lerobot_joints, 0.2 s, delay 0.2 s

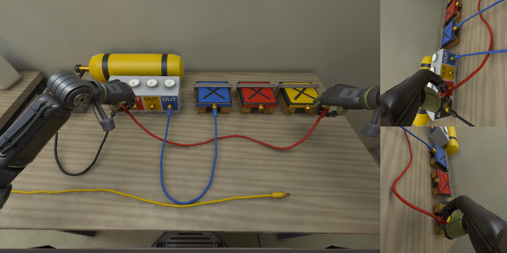R joints 12 69 -3 99 76 -60 -44, 490 -457 976, 28 -30 -91, 70 71 -1, 11, tips 15 33 124, 25 59 126, 6 59 125, -10 42 56, -22 42 51. L joints 37 47 -32 117 44 -77 -10, 507 228 980, 30 28 -91, -69 73 0, 11, tips 16 -35 123, 23 -62 125, 6 -61 125, -10 -43 56, -22 -42 51. Torso joints 458. Base. Head 0 53. Camera 96 -1 1418, 60 0 -80, 0 -100 0
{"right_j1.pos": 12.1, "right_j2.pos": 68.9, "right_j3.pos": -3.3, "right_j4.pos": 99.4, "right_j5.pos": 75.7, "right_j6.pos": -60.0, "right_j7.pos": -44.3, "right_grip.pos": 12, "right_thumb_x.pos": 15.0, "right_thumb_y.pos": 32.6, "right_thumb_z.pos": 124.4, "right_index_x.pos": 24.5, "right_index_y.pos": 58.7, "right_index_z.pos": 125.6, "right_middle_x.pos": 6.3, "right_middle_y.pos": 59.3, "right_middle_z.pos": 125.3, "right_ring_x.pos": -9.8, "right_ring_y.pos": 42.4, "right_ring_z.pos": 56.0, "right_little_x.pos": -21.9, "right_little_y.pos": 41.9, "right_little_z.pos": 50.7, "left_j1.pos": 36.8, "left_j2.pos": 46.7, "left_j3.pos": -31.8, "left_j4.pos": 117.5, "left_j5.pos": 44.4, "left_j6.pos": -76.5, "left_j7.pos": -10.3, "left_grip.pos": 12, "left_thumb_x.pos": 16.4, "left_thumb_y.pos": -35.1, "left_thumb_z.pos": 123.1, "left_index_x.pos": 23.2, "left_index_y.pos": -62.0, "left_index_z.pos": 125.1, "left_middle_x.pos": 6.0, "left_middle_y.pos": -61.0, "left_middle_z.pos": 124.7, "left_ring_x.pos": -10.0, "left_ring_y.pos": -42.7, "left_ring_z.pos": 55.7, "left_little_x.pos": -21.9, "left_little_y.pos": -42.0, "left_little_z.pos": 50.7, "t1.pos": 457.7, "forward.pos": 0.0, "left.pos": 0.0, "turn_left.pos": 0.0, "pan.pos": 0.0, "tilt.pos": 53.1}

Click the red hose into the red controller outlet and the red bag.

{"right_j1.pos": 22.9, "right_j2.pos": 62.8, "right_j3.pos": -11.0, "right_j4.pos": 99.8, "right_j5.pos": 81.3, "right_j6.pos": -65.8, "right_j7.pos": -58.5, "right_grip.pos": 0, "right_thumb_x.pos": 17.9, "right_thumb_y.pos": 54.3, "right_thumb_z.pos": 116.5, "right_index_x.pos": 22.2, "right_index_y.pos": 48.3, "right_index_z.pos": 121.6, "right_middle_x.pos": 5.5, "right_middle_y.pos": 50.2, "right_middle_z.pos": 121.6, "right_ring_x.pos": -10.0, "right_ring_y.pos": 41.9, "right_ring_z.pos": 56.6, "right_little_x.pos": -21.4, "right_little_y.pos": 41.5, "right_little_z.pos": 50.9, "left_j1.pos": 38.4, "left_j2.pos": 49.8, "left_j3.pos": -31.4, "left_j4.pos": 111.7, "left_j5.pos": 60.7, "left_j6.pos": -68.9, "left_j7.pos": -32.4, "left_grip.pos": 0, "left_thumb_x.pos": 17.1, "left_thumb_y.pos": -49.9, "left_thumb_z.pos": 117.7, "left_index_x.pos": 22.8, "left_index_y.pos": -55.0, "left_index_z.pos": 122.5, "left_middle_x.pos": 5.6, "left_middle_y.pos": -52.8, "left_middle_z.pos": 121.4, "left_ring_x.pos": -10.2, "left_ring_y.pos": -42.6, "left_ring_z.pos": 55.8, "left_little_x.pos": -21.5, "left_little_y.pos": -42.0, "left_little_z.pos": 50.7, "t1.pos": 457.7, "forward.pos": 0.2, "left.pos": 0.1, "turn_left.pos": 0.0, "pan.pos": 0.0, "tilt.pos": 53.1}
